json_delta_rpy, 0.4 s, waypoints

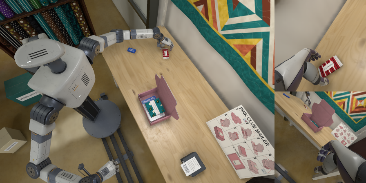R 440 -329 958, 8 15 -98, 46 87 17, 16, tips 9 10 125, 20 40 114, 5 42 112, -11 44 112, -28 57 109. L 448 726 865, -1 5 -100, -92 -39 -1, 80, tips 15 1 124, 21 -94 126, 4 -95 125, -12 -95 122, -27 -94 107. Base. Camera 592 -228 2021, -18 36 -92, 92 39 -2

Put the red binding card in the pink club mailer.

{"right": {"position": {"x": 0.4, "y": 0.3, "z": -0.2}, "grip": 0.16, "thumb": {"thumb_x": 0.2, "thumb_y": -0.2, "thumb_z": -0.1}, "index": {"index_x": 0.0, "index_y": -0.1, "index_z": -0.1}, "middle": {"middle_x": 0.0, "middle_y": -0.1, "middle_z": -0.1}, "ring": {"ring_x": 0.0, "ring_y": -0.1, "ring_z": -0.1}, "little": {"little_x": 0.2, "little_y": 0.3, "little_z": -0.2}}, "left": {"position": {"x": 5.7, "y": -3.8, "z": -52.2}, "rotation": {"roll": 0.0, "pitch": 0.0, "yaw": 1.5}, "thumb": {"thumb_x": 0.1, "thumb_y": -0.2, "thumb_z": -0.3}, "index": {"index_x": 0.0, "index_y": -0.2, "index_z": 0.0}, "middle": {"middle_x": 0.0, "middle_y": -0.2, "middle_z": 0.0}, "ring": {"ring_x": 0.0, "ring_y": 0.2, "ring_z": 0.0}, "little": {"little_x": -0.4, "little_y": -2.5, "little_z": -0.7}}, "base": {"forward": 0.0, "left": -0.1, "turn_left": 0.0}}
